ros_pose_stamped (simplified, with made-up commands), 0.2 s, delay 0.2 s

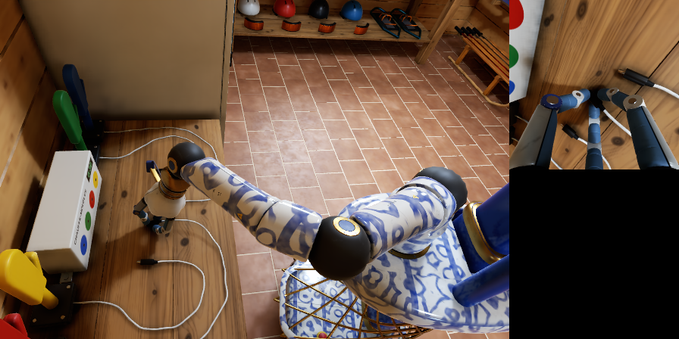R 679 46 879, 35 7 -93, -92 -17 -36, 15, tips 0 -16 146, 13 7 147, -14 8 147. Base. Camera 486 431 1608, -5 -63 -77, -99 -8 13
pose: {position: {x: 0.6786, y: 0.0459, z: 0.8789}, orientation: {x: -0.755, y: 0.630, z: -0.115, w: 0.140}}
gripper: {position: 0.0150}
thumb: {thumb_x: 0.0000, thumb_y: -0.0156, thumb_z: 0.1463}
index: {index_x: 0.0130, index_y: 0.0072, index_z: 0.1469}
middle: {middle_x: -0.0138, middle_y: 0.0081, middle_z: 0.1474}
base: {forward: 0.0000, left: 0.0000, turn_left: 0.000}

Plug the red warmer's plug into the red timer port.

pose: {position: {x: 0.6788, y: 0.0464, z: 0.8765}, orientation: {x: -0.745, y: 0.622, z: -0.153, w: 0.187}}
gripper: {position: 0.0000}
thumb: {thumb_x: 0.0000, thumb_y: -0.0103, thumb_z: 0.1438}
index: {index_x: 0.0066, index_y: 0.0039, index_z: 0.1429}
middle: {middle_x: -0.0077, middle_y: 0.0041, middle_z: 0.1434}
base: {forward: -0.0001, left: 0.0001, turn_left: 0.000}
